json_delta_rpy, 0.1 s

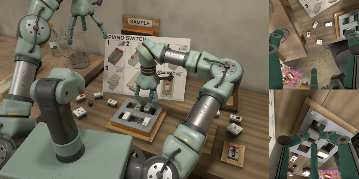R 455 -110 95, -1 0 -100, -98 22 1, 28, tips 0 -21 147, 20 12 147, -19 10 147. L 548 169 341, 0 0 -100, 0 -100 0, 142, tips 0 82 147, 71 -41 147, -71 -41 147. Base. Camera -273 -247 707, 78 21 -59, 23 -97 -4

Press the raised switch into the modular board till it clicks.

{"right": {"position": {"x": 0.7, "y": 0.1, "z": -0.7}, "rotation": {"roll": -0.2, "pitch": -0.4, "yaw": 0.0}, "grip": 0.13, "thumb": {"thumb_x": 0.0, "thumb_y": 1.9, "thumb_z": 0.0}, "index": {"index_x": -2.0, "index_y": -2.1, "index_z": 0.1}, "middle": {"middle_x": 1.6, "middle_y": -0.9, "middle_z": 0.1}}}
